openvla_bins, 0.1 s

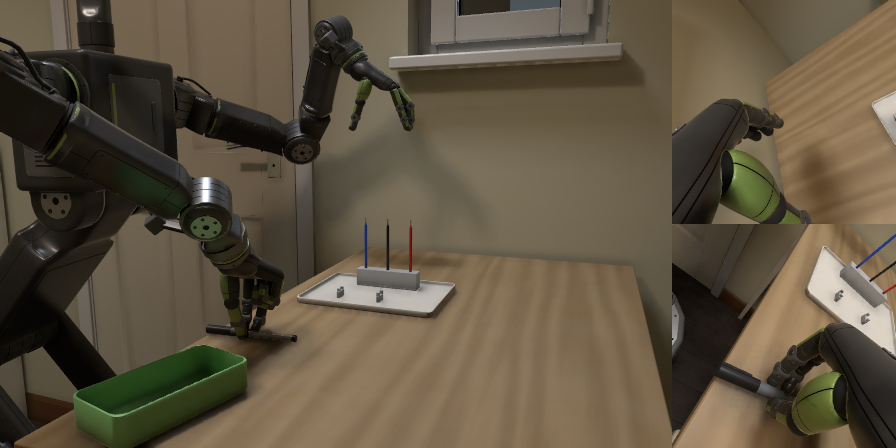R -135 155 889, 1 98 17, 41 -16 90, 8, tips 15 34 124, 24 56 126, 6 57 125, -10 43 56, -22 42 51. L 94 -210 1252, 1 99 17, -96 -3 27, 96, tips 15 12 123, 21 -106 124, 4 -106 125, -13 -107 122, -28 -104 102. Base. Camera 317, -2 -99 -17

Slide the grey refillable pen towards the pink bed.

123 128 126 128 128 128 0 128 128 128 128 128 128 128 128 128 128 128 128 128 128 128 128 128 128 128 128 128 255 128 128 128 128 128 128 128 128 128 128 128 128 128 128 128 128 128 128
